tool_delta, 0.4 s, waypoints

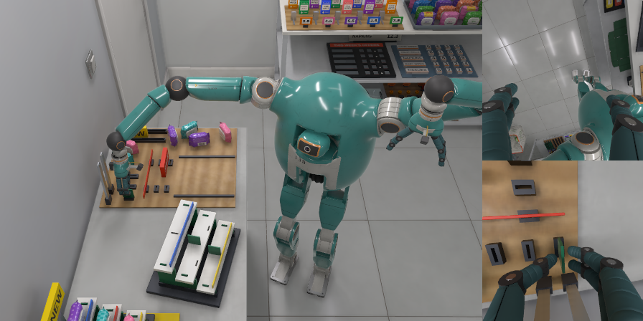R -474 1475 1242, 0 99 -15, -1 -15 -99, 15, tips 0 -17 145, 12 15 147, -12 15 146. L 497 1021 989, 0 100 0, -93 0 38, 126, tips 0 75 145, 12 -74 147, -12 -74 147. Base. Camera 1543, -1 73 69, 100 1 0

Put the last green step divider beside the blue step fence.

R500499505500500500488t500506500i500492500m500493500 L500500500 B500500500
